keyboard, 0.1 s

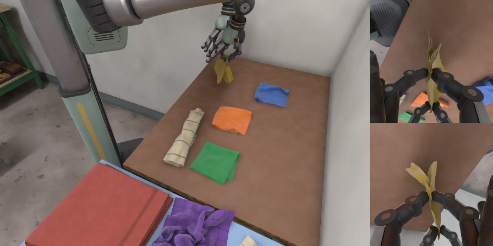R 176 474 889, -13 98 13, -99 -12 -7, 0, tips 0 -12 145, 23 87 142, 0 6 146, -23 78 145. L 164 473 982, -10 98 -17, 99 11 7, 1, tips 0 7 145, 23 -84 143, 0 -11 146, -23 -78 145. Base. Camera 1429, -1 70 71, 100 2 0

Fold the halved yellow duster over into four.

R> a2 s4 q3 x1 L> a6 s5 q2 x1
